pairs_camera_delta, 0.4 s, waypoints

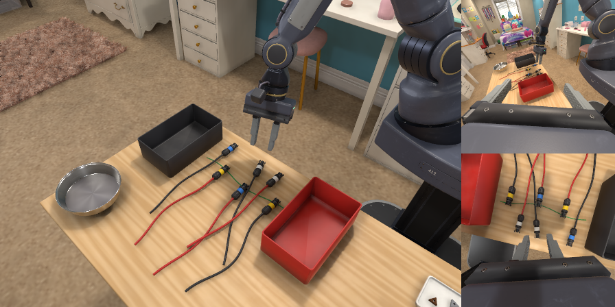R 79 -28 820, -12 87 48, -91 -29 28, 35. L 339 110 411, -53 -36 77, 85 -16 50, 110. Camera 657, -1 -69 -72

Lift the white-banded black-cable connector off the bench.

R: position x=+1 y=+5 z=+4 rotation rx=+0.0 ry=+0.1 rz=+0.0 | L: position x=+0 y=+0 z=+0 rotation rx=+0.0 ry=+0.0 rz=+0.0
